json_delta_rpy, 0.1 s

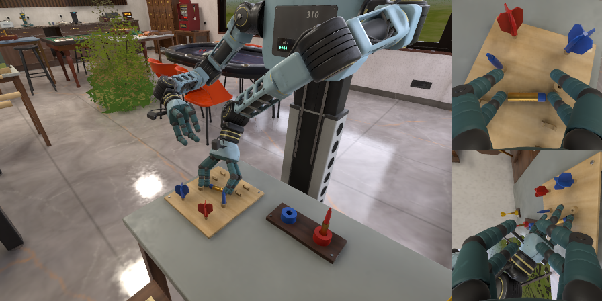R 478 -106 162, 25 90 -37, -10 -35 -93, 26, tips 19 -21 131, 19 21 131, -19 21 131, -19 -21 131. L 481 -1 34, 58 19 -79, 31 -95 0, 61, tips 19 39 131, 19 -39 131, -19 -39 131, -19 39 131. Base. Camera 828 403 487, -59 -61 -53, -71 70 -2

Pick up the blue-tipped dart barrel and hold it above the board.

{"right": {"grip": 0.24}, "left": {"position": {"x": -0.2, "y": -0.4, "z": -0.7}, "grip": 0.49, "thumb": {"thumb_x": 0.0, "thumb_y": -5.1, "thumb_z": 0.7}, "index": {"index_x": 0.0, "index_y": 5.4, "index_z": 0.0}, "middle": {"middle_x": 0.0, "middle_y": 5.4, "middle_z": 0.0}, "ring": {"ring_x": 0.0, "ring_y": -5.4, "ring_z": 0.0}}}
